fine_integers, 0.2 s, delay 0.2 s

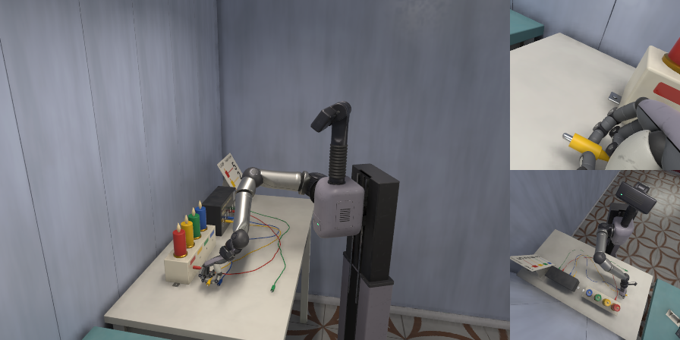R 566 76 32, 20 43 -88, 89 -46 -2, 2, tips 15 28 90, 17 48 92, 5 36 57, -8 34 51. Base. Camera 625 1319 881, -18 -93 -31, -98 19 -1
56557,7635,3170,-24066,-14520,-5810,175,1456,2765,8994,1666,4775,9178,538,3626,5662,-847,3410,5131,0,0,0

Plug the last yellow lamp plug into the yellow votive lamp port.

54332,3735,5609,-26647,-8330,-6572,0,1585,3451,8709,1708,4058,8822,533,3732,5329,-846,3513,4810,6,-1,0
